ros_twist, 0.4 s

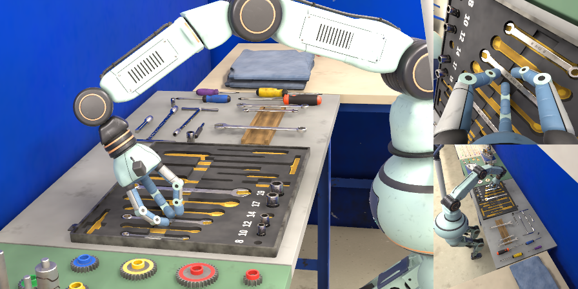R 420 302 824, -54 3 -84, 84 0 -54, 23, tips 0 -18 146, 17 9 147, -18 9 146. Base. Camera 20 1507 1423, 23 -91 -34, -97 -23 -5

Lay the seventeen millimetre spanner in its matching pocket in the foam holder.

twist: {linear: {x: -0.012, y: -0.071, z: 0.096}, angular: {x: 0.00, y: 0.00, z: 0.00}}
gripper: {position: 0.028}
thumb: {thumb_x: 0.000, thumb_y: -0.007, thumb_z: 0.000}
index: {index_x: 0.005, index_y: 0.003, index_z: 0.000}
middle: {middle_x: -0.004, middle_y: 0.003, middle_z: -0.001}
cmd_vel: {linear: {x: 0.000, y: 0.000}, angular: {z: 0.000}}
